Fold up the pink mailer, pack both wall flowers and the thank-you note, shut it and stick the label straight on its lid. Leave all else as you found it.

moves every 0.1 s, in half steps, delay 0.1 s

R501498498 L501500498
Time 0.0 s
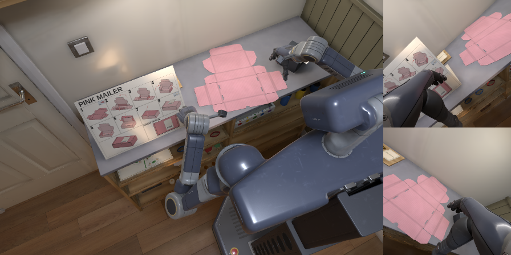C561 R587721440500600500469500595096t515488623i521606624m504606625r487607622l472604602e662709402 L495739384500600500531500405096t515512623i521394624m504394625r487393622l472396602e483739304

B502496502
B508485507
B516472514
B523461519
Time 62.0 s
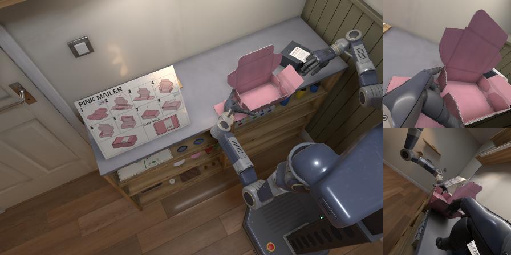C561 R637762464453587482419450469062t515508624i524586626m506586625r490540566l479539560e685737411 L556772428583544535542494409096t528529615i526364605m505460564r490462559l478462555e555758316

hold
hold
Lt505497501i501502502l500500498
Lt508498500l501499497
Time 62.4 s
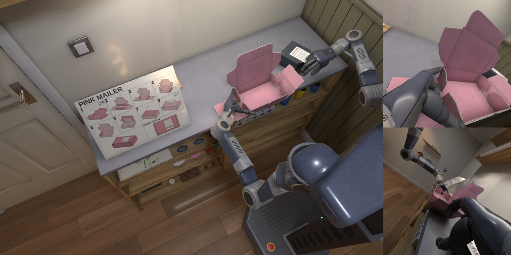C561 R637762464453587482419450469062t515508624i524586626m506586625r490540566l479539560e685737411 L556772428583544535542494409096t530529614i526364605m505460564r490462560l480462556e555758316

Lt510498499l501499496
Lt511498500l501498498
Li502501501l501499500
Lt507497501l501500502
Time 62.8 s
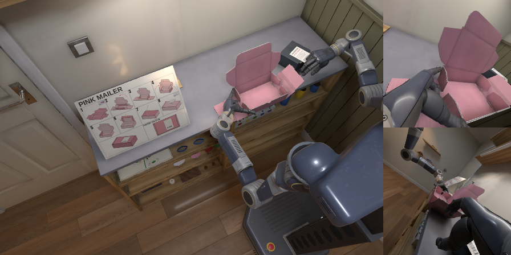C561 R637762464453587482419450469062t515508624i524586626m506586625r490540566l479539560e685737411 L556772429583544535541495409096t536529614i526364606m505460564r491463558l481461552e555758316

hold
hold
Li499501500l498501502
Li496512509l497501504
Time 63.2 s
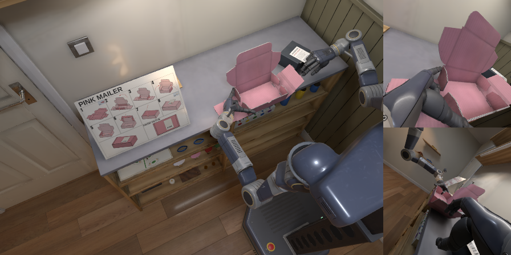C561 R637762464453587482419450469062t515508624i524586626m506586625r490540566l479539560e685737410 L556772429583544534541495409096t538528615i527364605m505460564r491463559l481462553e555758316

Lt506499499l496501505
Lt509498499i499510508l497500506
Lt510496500i502503502l498499505
Lt508494501l500498503
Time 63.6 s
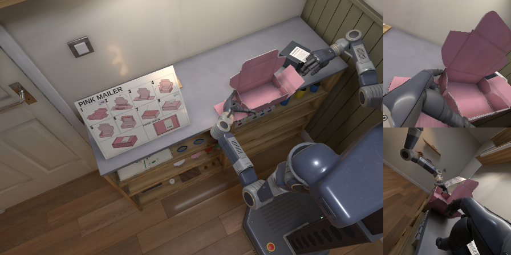C561 R637762464453587482419450469062t515508624i524586626m506586625r490540566l479539560e685737410 L556772428583543536542495409096t543528614i524372612m505460564r490463560l478463556e555758316

Lt503497501i502500500l501498501
Lt500498501l501499498
Lt501499500l502500496
Lt505498499i501501501l502500496
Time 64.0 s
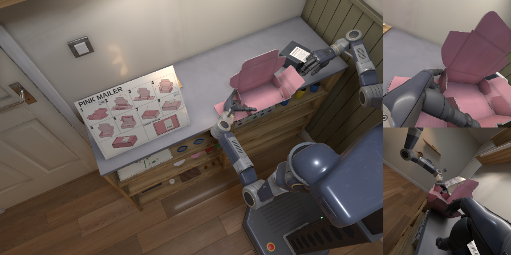C561 R637762464453587482419450469062t515508624i524586626m506586625r490540566l479539560e685737411 L556771429583544536542494410093t549524615i525372612m505460564r490462559l479462556e555758316

Lt506498499l502500496
Lt505498499l502500499
Lt505499499l500500502
Lt505499498i500504503l499500505
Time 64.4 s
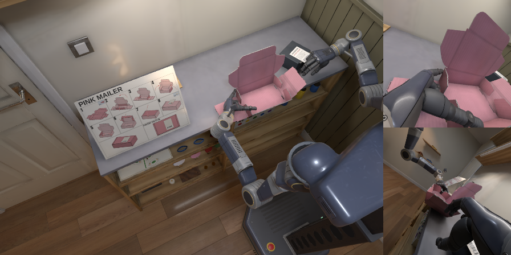C561 R637762464453587482419450469062t515508624i524586626m506586625r490540566l479539560e685737410 L556772429583544535541494409092t555523613i525371612m505460564r491463558l481462551e555758316

Lt505499498l498500503
Lt502500499i499506504l497499505
Ll497499505
hold
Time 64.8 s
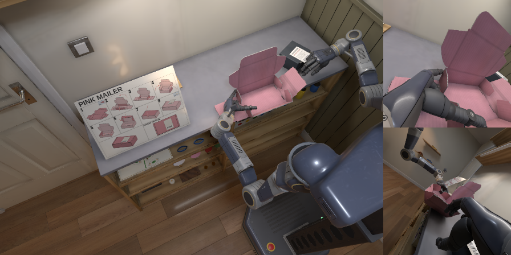C561 R637762464453587482419450469062t515508624i524586626m506586625r490540566l479539560e685737410 L556772428583544535542494409090t560522611i525373613m505460564r490463559l479463554e555758316

Ll498498504
Ll500498504
R499490497501504498500 Ll501498503
R501464487503514490500 Ll501498502
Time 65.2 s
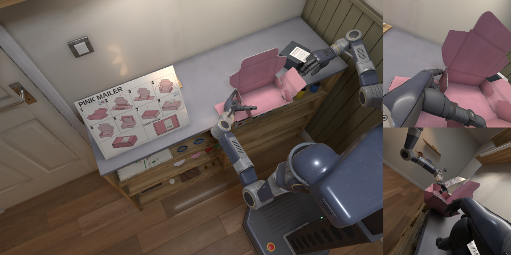C561 R637762464453587482419450470062t515508624i524586626m506586625r490540566l479539560e685737411 L556772428583544535542494410090t560522611i525374614m505460564r490462559l479462555e555758316

R500442475504524484500 Ll501499501
R491442467505530482500e510534458 Ll502499500
R480454466503532483500 Ll502500500
R471466465502532485500 Ll502501500
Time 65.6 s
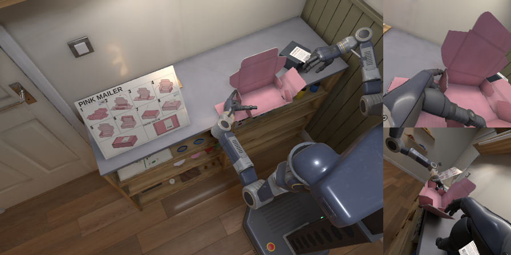C561 R637751459462592494409461484062t515508624i524586626m506586625r490540566l479539560e686744403 L556771429582544535542494409090t560522611i524374614m505460564r491462559l481461554e555758316

R464476466500532484500 Ll501502501
R458482465500532484500 Ll499502501
R451486465500532484500 Ll498502502
R443492467499530486500 Ll497501502
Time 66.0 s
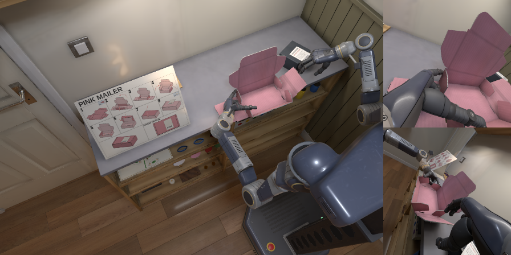C561 R630747453471596501404471505062t515508624i524586626m506586625r490540566l479539560e684749395 L556772429583544535541494409090t560522611i523374614m505460564r491463559l481463554e555758316

R435500469497530485500 Ll497499503
R425510471496532484500 Ll498497502
R416516470496532484500 Ll499495502
R412518473495532485500 Ll500495502
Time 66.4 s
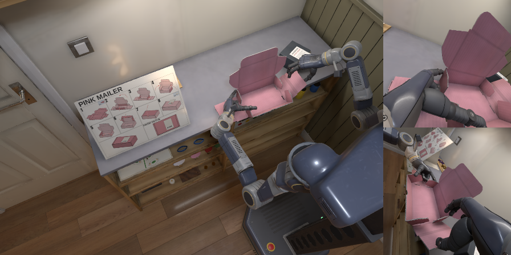C561 R616747447484599504405483528062t515508624i524586626m506586625r490540566l479539560e679752392 L556772429583544535542494409090t560522611i525374614m505460564r490463559l478463555e555758316

R413520475495532485500
R414526476494532487500 Ll501499503
R416534477494530490500 Ll502502503
R425550482495522493500 Ll502502502
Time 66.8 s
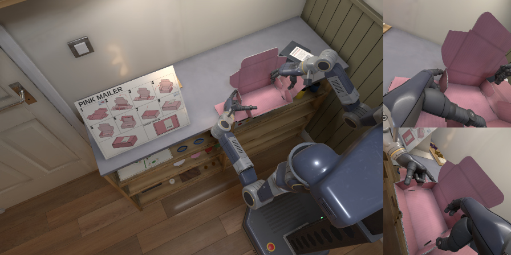C561 R598752441496600502414496550062t515508624i524586626m506586625r490540566l479539560e670751394 L556771429583544535542494409090t560522611i524374614m505460564r490462559l480459554e555758316

R435562488498516496500 Ll501503501
R453572494501510498500 Ll500504501
R468574496500506500500 Ll499504501
R486562497 Ll498503502
